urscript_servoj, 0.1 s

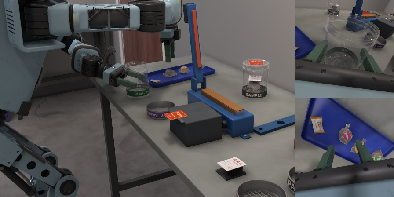R joints 115 29 -90 78 -92 88 -81, 596 -178 87, -1 0 -100, 77 63 -1, 53. L joints 82 -1 -101 99 -23 -48 -98, 390 -258 55, 53 -82 -21, -84 -54 0, 81. Torso joints 381. Base. Camera -311 -1431 527, 49 79 -37, 83 -55 -6
servoj([2.0099, 0.5111, -1.5758, 1.3627, -1.6140, 1.5290, -1.4053]) # right
rq_move(133) # right
servoj([1.4394, -0.0216, -1.7566, 1.7259, -0.4069, -0.8346, -1.7020]) # left
rq_move(68) # left
set_torso([0.381])
set_base([0.000, 0.000, 0.0000])

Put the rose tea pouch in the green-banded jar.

servoj([1.9994, 0.5094, -1.5789, 1.3605, -1.6210, 1.5191, -1.3923]) # right
servoj([1.4386, -0.0219, -1.7570, 1.7247, -0.4078, -0.8339, -1.7017]) # left
rq_move(81) # left
